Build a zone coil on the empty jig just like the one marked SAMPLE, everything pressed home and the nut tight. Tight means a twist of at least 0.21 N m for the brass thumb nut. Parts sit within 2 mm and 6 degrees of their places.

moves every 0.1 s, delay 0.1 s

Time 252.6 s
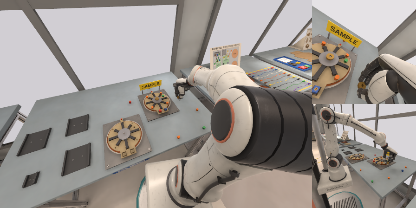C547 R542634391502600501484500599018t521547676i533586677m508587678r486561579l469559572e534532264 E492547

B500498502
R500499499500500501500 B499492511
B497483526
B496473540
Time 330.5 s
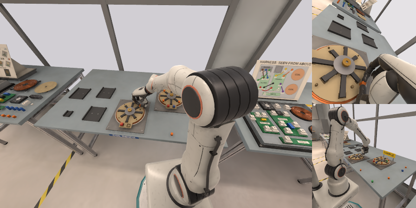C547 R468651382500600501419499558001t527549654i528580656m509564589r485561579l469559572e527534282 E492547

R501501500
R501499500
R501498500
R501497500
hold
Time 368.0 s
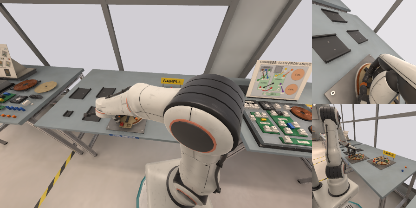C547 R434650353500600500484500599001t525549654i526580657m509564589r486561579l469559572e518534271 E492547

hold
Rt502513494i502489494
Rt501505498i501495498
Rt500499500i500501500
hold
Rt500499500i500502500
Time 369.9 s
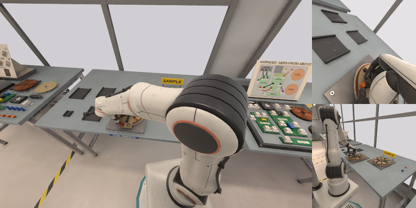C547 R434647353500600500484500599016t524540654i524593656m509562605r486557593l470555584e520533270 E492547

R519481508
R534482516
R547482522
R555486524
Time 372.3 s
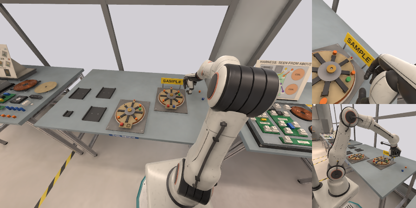C547 R567639415500600499484501599016t524540654i524593656m509562605r486557594l469556585e547540295 E492547

R555512525
R553512524
R550513522
R538511517
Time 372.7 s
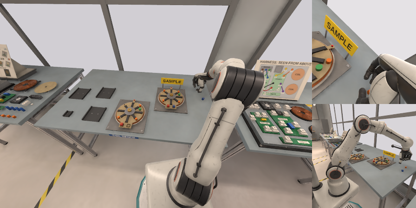C547 R590644426500600499484501599016t524540654i524593656m509562605r486557594l469556585e559550309 E492547

R524508511
R511503506
hold
hold
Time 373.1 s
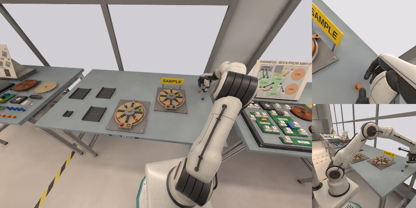C547 R600648431500600500484500599016t524540654i524593656m509562605r486557594l469556585e563555312 E492547

hold
hold
hold
R499498499
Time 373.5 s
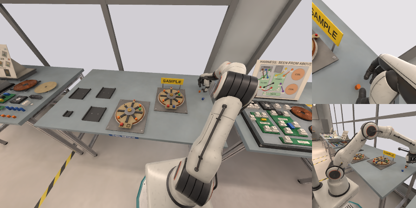C547 R600648431500600500484500599016t524540654i524593656m509562605r486557594l469556585e562555312 E492547

R498498499
hold
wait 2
R499504498
R499509498
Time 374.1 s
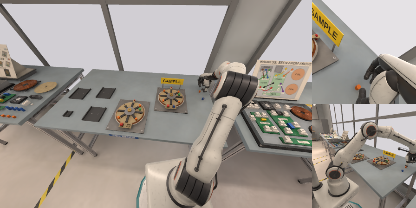C547 R599648431501600500484500599016t524540654i524593656m509562605r486557594l469556585e562554312 E492547

R499511499
R499511499
R499510499
R499509499
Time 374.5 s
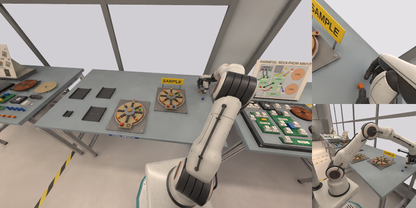C547 R599653431500600500484500599016t524540654i524593656m509562605r486557594l469556585e563556313 E492547

R499506499
R499505499
hold
R500500499
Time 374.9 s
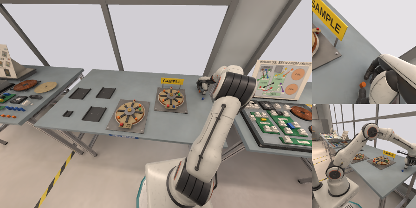C547 R599656431500600500484500599016t524540654i524593656m509562605r486557594l469556585e563556314 E492547

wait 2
Rt500502500i500498500
Rt500505500i500495500
hold
Ri500495500
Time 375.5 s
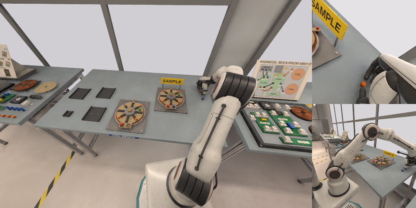C547 R599656431500600500484500599011t524543654i525590656m509562605r486557594l469556585e563556314 E492547

Rt500502500i500495500
Ri501495500
Rt500502500i501495500
Rt500503500i501495500
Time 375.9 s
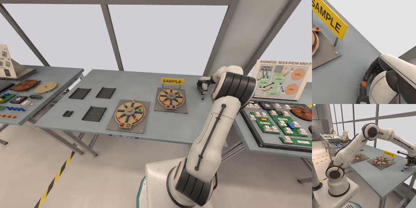C547 R599656431500600500484500599005t524546654i526584657m509562605r486557594l469556585e563556314 E492547

Rt500504500i500495500
Rt500501500i500498499
Rt501506497i501493496m500500497r500500497l501500497
Rt501512494i502488493m500499495r500500496l501501496
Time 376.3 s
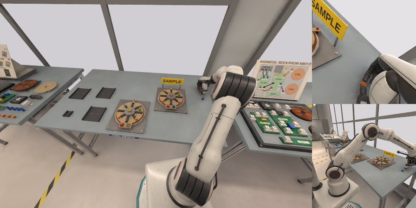C547 R599656431500600500484500599003t524548655i526581657m509562605r486557594l469556585e563556314 E492547

Rt502514494i503487493r500500496
Rt502515494i503486493m500500495r500500496l501501496
Rm500500495r500500496
Rm500500496r500501496l500501497
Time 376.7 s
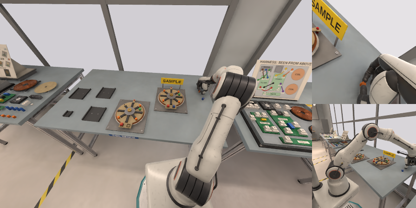C547 R599656431500600500484500599000t524550654i527580656m509561598r486557588l470557579e563556314 E492547

Rm500500496r500501496l500501497
Rm500500496r500501496l500501497
R499497499m500500496r500501496l500501497
R498494498m500501497r499501497l500501497
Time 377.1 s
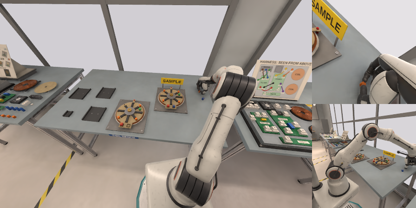C547 R599656431500600500484500599000t524550654i527580657m509561593r486558583l470558575e563556314 E492547

R492488496500501500500
R483481494500502500500m500502498r499502498
R469472490500503500500
R457466487500504500500
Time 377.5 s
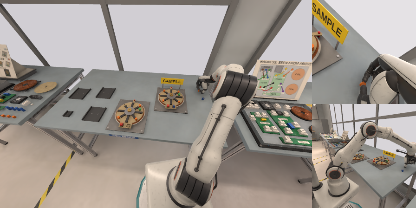C547 R594650429500600500486500599001t524550654i527580657m509563590r486560580l469559573e558550309 E492547

R452465486500504500500
R450466485500504500500
R449468485499504500500
R447471484499504500500
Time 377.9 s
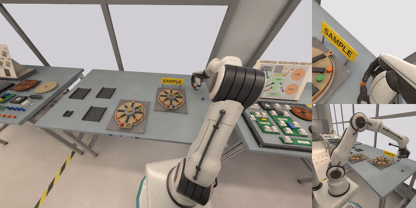C547 R577638424500600502492498600001t524550654i527580657m509564589r485560580l469559573e549542299 E492547

R445481484499505500500
R443490483499505500500
R441497483499505501500
R441500482499505501500
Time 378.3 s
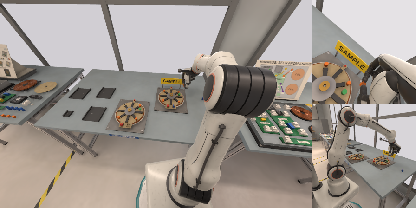C547 R550629416501600501501499600001t524550654i527580657m509564589r485560580l469559573e537535284 E492547

R441502482499505501500
R441503482499505500500
R441503483500505500500
R442504483500505501500
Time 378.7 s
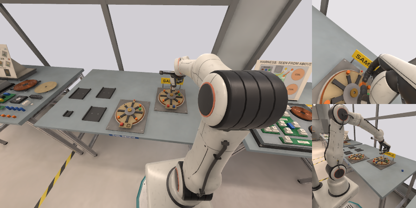C547 R525630408501600501509499600001t524550654i527580657m509564589r485560580l469559573e532533276 E492547

R441505482499505501500
R441506483499505501500t504514494r500501499
R442507483499505501500
R443508483499505501500
